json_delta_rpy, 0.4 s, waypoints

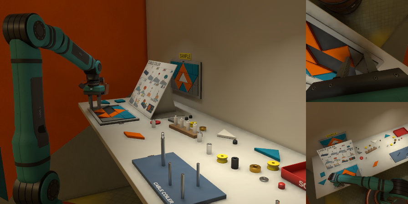R 520 325 29, 0 0 -100, -44 90 0, 41. Camera -245 -1051 389, 64 74 -22, 75 -66 -3

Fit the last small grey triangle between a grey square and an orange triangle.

{"arm": {"position": {"x": -2.2, "y": -3.8, "z": 24.8}, "rotation": {"roll": 0.2, "pitch": 0.2, "yaw": -0.5}}}
